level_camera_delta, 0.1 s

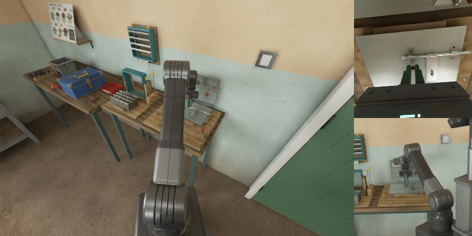R 91 638 831, 0 100 0, 85 0 -52, 9. Base. Camera 698, 0 68 74, 100 0 0

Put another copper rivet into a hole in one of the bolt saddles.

R501501506501500500491
